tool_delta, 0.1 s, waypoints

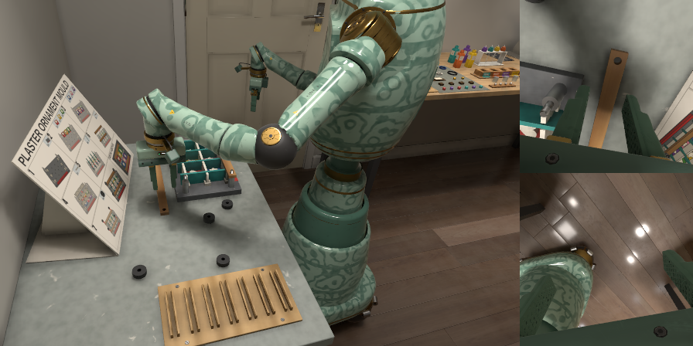R 39 688 1489, 0 100 0, 13 0 99, 110. L -195 604 781, 1 100 1, -95 2 -30, 35. Base. Camera 679, 5 58 82, 100 -8 0

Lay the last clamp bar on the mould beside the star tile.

R500500500 L502506531499500499500 B500500500
